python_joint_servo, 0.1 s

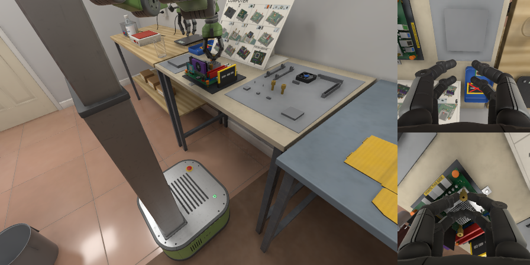R joints -45 13 44 37 142 115 -132, 439 160 872, 0 0 -100, 75 -66 0, 10, tips 18 -13 146, 18 13 146, -18 7 143, -18 -6 143. L joints 28 -10 65 56 124 142 4, 460 398 952, 0 0 -100, 4 100 0, 28, tips 18 22 146, 18 -22 147, -18 -23 147, -18 22 146. Torso joints 780. Base. Camera -132 -549 1193, 37 65 -66, 80 -59 -13
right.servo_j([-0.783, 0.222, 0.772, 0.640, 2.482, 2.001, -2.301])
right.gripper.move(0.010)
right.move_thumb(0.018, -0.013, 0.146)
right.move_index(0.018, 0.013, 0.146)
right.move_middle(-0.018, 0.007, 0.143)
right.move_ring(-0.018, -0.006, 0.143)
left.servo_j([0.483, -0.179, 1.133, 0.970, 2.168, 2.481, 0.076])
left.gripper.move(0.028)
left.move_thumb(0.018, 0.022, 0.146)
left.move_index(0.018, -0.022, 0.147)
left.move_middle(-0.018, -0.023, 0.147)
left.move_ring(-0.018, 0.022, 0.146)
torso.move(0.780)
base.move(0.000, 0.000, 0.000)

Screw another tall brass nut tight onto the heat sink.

right.servo_j([-0.788, 0.231, 0.754, 0.654, 2.478, 2.009, -2.174])
right.gripper.move(0.000)
right.move_thumb(0.018, -0.001, 0.141)
right.move_index(0.018, -0.005, 0.138)
right.move_middle(-0.018, -0.004, 0.138)
right.move_ring(-0.018, 0.004, 0.138)
left.move_index(0.018, -0.021, 0.147)
left.move_ring(-0.018, 0.023, 0.146)
